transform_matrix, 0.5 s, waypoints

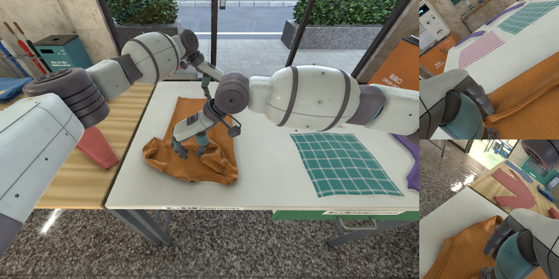R 576 62 837, 1 1 -100, 0 100 1, 24, tips 21 35 153, 29 80 155, 6 81 155. L 921 -20 834, 0 -1 -100, 0 100 -1, 25, tips 22 -35 153, 30 -81 154, 6 -81 154. Base. Head 0 48. Camera 244 0 1275, 67 0 -74, 0 -100 0
right matrix: -1.000 -0.001 0.009 0.576 -0.001 1.000 0.007 0.062 -0.009 0.007 -1.000 0.837; gripper: 0.024; thumb: 0.021 0.035 0.153; index: 0.029 0.080 0.155; middle: 0.006 0.081 0.155
left matrix: -1.000 0.005 0.001 0.921 0.005 1.000 -0.012 -0.020 -0.001 -0.012 -1.000 0.834; gripper: 0.025; thumb: 0.022 -0.035 0.153; index: 0.030 -0.081 0.154; middle: 0.006 -0.081 0.154
base: 0.000 0.000 0.000
head: 0.003 0.838

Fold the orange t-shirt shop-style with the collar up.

right matrix: -1.000 0.000 0.010 0.575 0.000 1.000 0.010 0.086 -0.010 0.010 -1.000 0.918; gripper: 0.025; middle: 0.006 0.080 0.155
left matrix: -1.000 0.005 -0.004 0.922 0.005 1.000 -0.015 0.092 0.004 -0.015 -1.000 0.913; thumb: 0.022 -0.035 0.154; index: 0.029 -0.081 0.155; middle: 0.006 -0.080 0.154
